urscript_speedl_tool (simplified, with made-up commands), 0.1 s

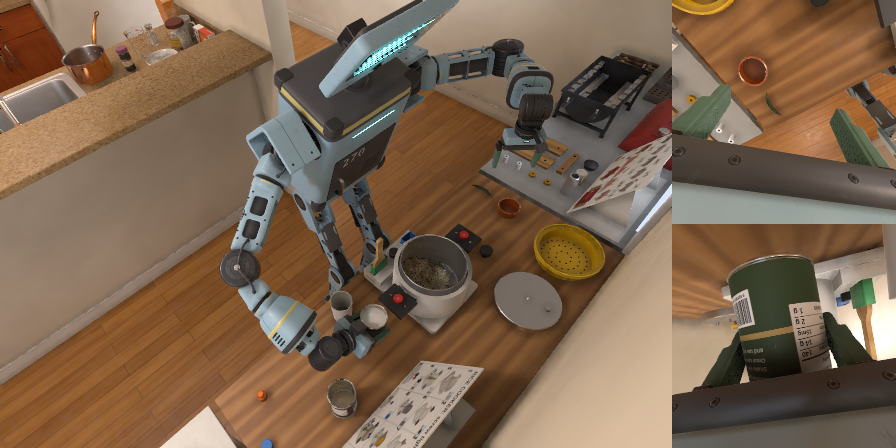R 40 1095 484, 65 47 59, -67 1 74, 75. L 498 898 914, 0 100 -1, -100 0 5, 107. Base. Camera 1209, -5 79 62, 100 7 0

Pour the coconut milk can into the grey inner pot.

right: speedl(in_tool([-0.187, -0.016, -0.070, 0.00, 0.00, 0.00]), a=5)
right: rq_move(101)
left: speedl(in_tool([0.000, 0.000, 0.000, 0.00, 0.00, 0.00]), a=5)
left: rq_move(8)
set_base([0.000, 0.000, 0.00])
